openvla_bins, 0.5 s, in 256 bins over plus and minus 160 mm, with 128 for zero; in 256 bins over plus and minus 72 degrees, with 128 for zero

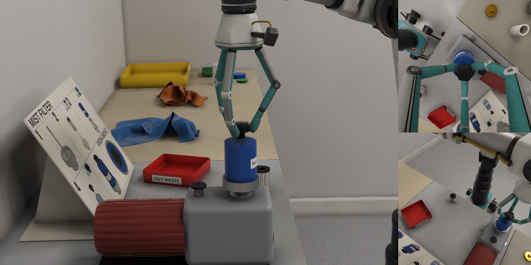R 73 -9 1077, 3 96 29, -100 6 -8, 29, tips 0 -21 198, 19 11 199, -18 11 199. Camera 577, -3 -95 -30

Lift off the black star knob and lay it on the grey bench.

128 128 129 126 86 115 21 128 128 128 128 128 128 128 128 128
